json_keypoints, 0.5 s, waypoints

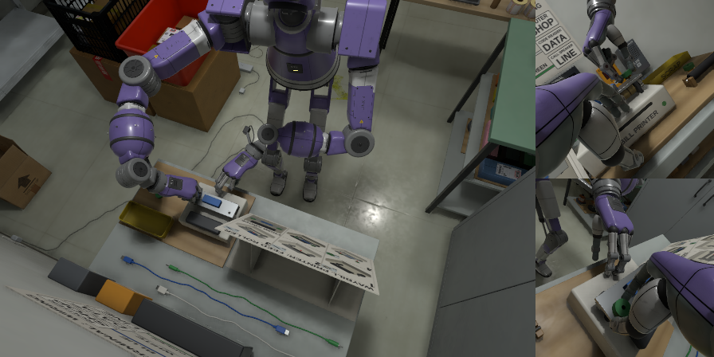R 527 -240 109, 0 -1 -100, -24 97 -1, 16, tips 16 25 124, 15 68 125, 6 45 63, -10 42 56. L 446 -152 52, 45 -27 -85, -73 44 -52, 60, tips 15 -9 124, 24 -85 126, 6 -85 125, -10 -40 66. Base. Camera 887 151 1086, -43 -15 -89, -22 97 -6
{"right": {"points": [526.6, -239.3, 229.2, 531.3, -257.9, 109.4, 522.9, -222.9, 109.0], "thumb": [16.4, 25.2, 124.3], "index": [14.9, 67.5, 125.3], "middle": [6.3, 44.8, 62.8], "ring": [-9.9, 42.4, 55.9]}, "left": {"points": [392.2, -120.1, 154.6, 416.3, -134.4, 31.2, 475.4, -169.5, 73.0], "thumb": [15.1, -9.2, 124.4], "index": [24.1, -84.7, 125.5], "middle": [6.1, -84.6, 125.2], "ring": [-9.8, -40.3, 66.3]}, "base": [0.0, 0.0, 0.000]}

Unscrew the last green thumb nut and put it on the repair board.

{"right": {"points": [526.6, -239.7, 229.0, 515.0, -255.8, 109.1, 538.7, -225.6, 108.9], "thumb": [15.2, 22.9, 124.3], "index": [14.9, 69.8, 125.4], "middle": [6.3, 42.7, 71.1], "ring": [-9.8, 40.2, 63.1]}, "left": {"points": [394.0, -120.1, 148.8, 421.2, -136.2, 28.5, 470.2, -165.1, 61.3], "thumb": [15.2, -9.3, 124.4], "index": [24.2, -84.5, 125.5], "middle": [6.4, -74.8, 125.0], "ring": [-9.7, -40.6, 66.0]}}
